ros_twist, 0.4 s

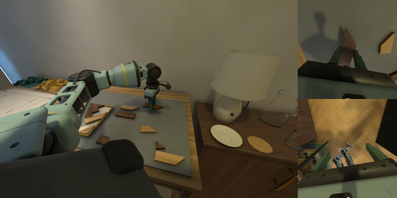R 286 -401 148, 1 -1 -100, -57 -82 0, 110. L 492 493 71, 1 0 -100, -86 -50 0, 38. Base. Head 55 32. Camera 175 74 445, 49 69 -53, 82 -57 0

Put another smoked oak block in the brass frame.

right_twist: {linear: {x: 0.000, y: 0.000, z: 0.000}, angular: {x: 0.00, y: 0.00, z: 0.00}}
right_gripper: {position: 0.110}
left_twist: {linear: {x: -0.242, y: 0.083, z: 0.001}, angular: {x: -0.01, y: -0.02, z: -0.35}}
left_gripper: {position: 0.028}
cmd_vel: {linear: {x: 0.000, y: 0.000}, angular: {z: 0.000}}
head: {pan: 0.00, tilt: 0.00}
